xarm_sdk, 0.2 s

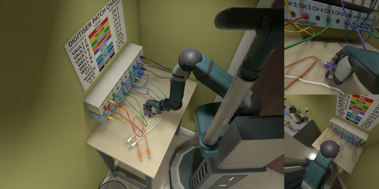R 236 454 856, -24 47 -85, 86 51 3, 2, tips 18 33 107, 19 55 110, 7 45 63. Base. Camera -418 452 2004, 57 2 -82, -3 -100 -4
arm.set_servo_cartesian([236.3, 454.4, 856.0, 177.6, -32.0, 121.9])
arm.set_gripper_position(17)
arm.move_thumb(17.7, 33.1, 107.2)
arm.move_index(18.6, 54.8, 109.5)
arm.move_middle(6.6, 45.3, 63.2)
base.move(0.0, 0.0, 0.0)

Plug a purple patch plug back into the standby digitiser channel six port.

arm.set_servo_cartesian([222.2, 442.1, 892.1, 179.6, -19.2, 132.6])
arm.set_gripper_position(0)
arm.move_thumb(19.6, 50.1, 97.1)
arm.move_index(22.7, 35.9, 96.3)
arm.move_middle(6.6, 44.9, 63.7)
